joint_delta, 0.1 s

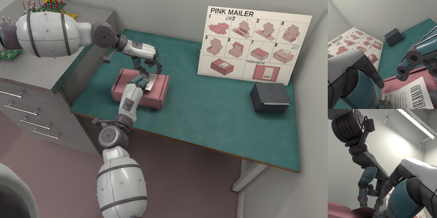R joints 4 17 -24 108 -93 -42 107, 633 -167 112, 91 -12 -40, 37 -22 90, 23, tips 21 27 154, 22 88 154, 9 54 93. L joints 78 20 -88 77 90 -30 -26, 724 -183 98, 8 -24 -97, -29 92 -25, 16, tips 21 -32 153, 23 -84 155, 9 -54 93. Torso joints 549. Base. Camera 103 -372 740, 56 12 -82, 21 -98 0

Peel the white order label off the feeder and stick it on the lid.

R500500501501501501499499t500500500i499500500m500500500 L496501495504491507507501t500500500i500500500m500500500 B500500500
